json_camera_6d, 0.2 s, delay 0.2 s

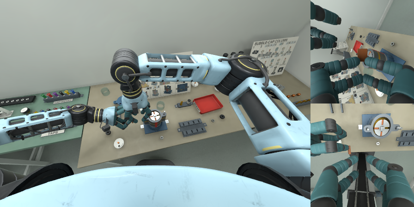R -66 51 424, 3 64 77, 98 -16 10, 15, tips 19 -15 131, 19 15 131, -19 15 131, -19 -16 131. L -105 65 502, 93 9 35, -25 85 46, 7, tips 19 12 109, 19 -11 109, -19 -4 108, -19 7 108. Base. Head 0 57. Camera 1449, 0 -54 -84
{"right": {"position": [-0.066, 0.051, 0.424], "rotation": [-0.188, -0.753, 0.631, 0.982, -0.161, 0.101], "gripper": 0.015, "thumb": [0.019, -0.015, 0.131], "index": [0.019, 0.015, 0.131], "middle": [-0.019, 0.015, 0.131], "ring": [-0.019, -0.016, 0.131]}, "left": {"position": [-0.105, 0.065, 0.502], "rotation": [0.258, 0.518, -0.816, -0.253, 0.851, 0.460], "gripper": 0.007, "thumb": [0.019, 0.012, 0.109], "index": [0.019, -0.011, 0.109], "middle": [-0.019, -0.004, 0.108], "ring": [-0.019, 0.007, 0.108]}, "base": [0.000, 0.000, 0.000], "head": [-0.001, 0.995]}

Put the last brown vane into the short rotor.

{"right": {"position": [-0.067, 0.051, 0.424], "rotation": [-0.195, -0.751, 0.631, 0.981, -0.163, 0.109], "gripper": 0.015, "thumb": [0.019, -0.015, 0.131], "index": [0.019, 0.016, 0.131], "middle": [-0.019, 0.016, 0.131], "ring": [-0.019, -0.016, 0.132]}, "left": {"position": [-0.088, 0.072, 0.502], "rotation": [0.207, 0.040, -0.977, 0.005, 0.999, 0.042], "gripper": 0.000, "thumb": [0.019, 0.007, 0.106], "index": [0.020, -0.004, 0.103], "middle": [-0.019, 0.001, 0.104], "ring": [-0.019, 0.002, 0.104]}, "base": [0.000, 0.000, 0.000], "head": [-0.003, 0.996]}
